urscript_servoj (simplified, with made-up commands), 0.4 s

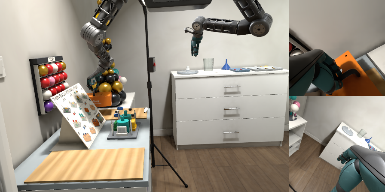R joints 5 43 -47 134 0 -83 61, 370 -139 394, 0 0 -100, 100 -1 0, 96, tips 15 -12 123, 21 106 124, 4 106 125, -13 107 122. L joints -16 39 -5 86 1 -79 112, 310 568 194, -1 1 -100, 16 -99 -1, 8, tips 15 -36 124, 24 -59 125, 7 -59 125, -10 -41 57. Torso joints 646. Base. Camera -1239 100 476, 97 7 -22, 6 -100 -6
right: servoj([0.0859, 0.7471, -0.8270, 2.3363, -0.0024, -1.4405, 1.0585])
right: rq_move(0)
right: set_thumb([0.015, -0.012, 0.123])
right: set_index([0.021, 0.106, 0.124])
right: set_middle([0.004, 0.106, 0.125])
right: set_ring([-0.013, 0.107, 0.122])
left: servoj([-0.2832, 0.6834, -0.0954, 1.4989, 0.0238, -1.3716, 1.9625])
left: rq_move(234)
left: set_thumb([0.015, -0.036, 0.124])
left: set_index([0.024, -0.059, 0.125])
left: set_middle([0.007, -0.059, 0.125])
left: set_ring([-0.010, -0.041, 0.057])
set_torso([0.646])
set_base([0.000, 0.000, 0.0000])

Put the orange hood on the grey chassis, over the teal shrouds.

right: servoj([0.0869, 0.7456, -0.8276, 2.3360, -0.0032, -1.4419, 1.0582])
left: servoj([-0.3317, 0.5961, -0.1462, 1.7255, -0.0553, -1.6146, 2.0939])
left: rq_move(255)
left: set_thumb([0.017, -0.054, 0.117])
left: set_index([0.022, -0.050, 0.122])
left: set_middle([0.006, -0.050, 0.121])
left: set_ring([-0.010, -0.041, 0.056])
set_base([0.000, 0.000, -0.0001])
